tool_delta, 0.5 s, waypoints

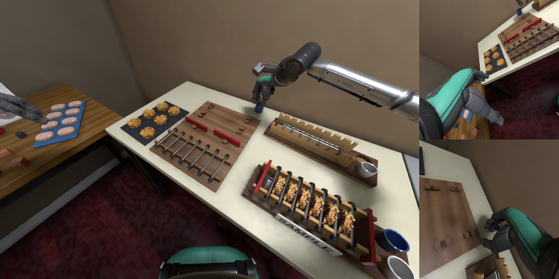R 198 316 484, -1 100 1, -15 -2 99, 22, tips 15 28 124, 24 66 126, 6 65 125, -10 40 66, -21 39 59. L -403 202 190, 0 100 0, -41 0 -91, 96, tips 15 12 123, 21 -106 124, 4 -106 125, -13 -107 122, -28 -104 102. Base. Camera 423, 0 74 67, 100 0 0

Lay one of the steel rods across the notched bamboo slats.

R566492507500500485492t501507499i500496499m500497499r499500500l500500500 L500500500
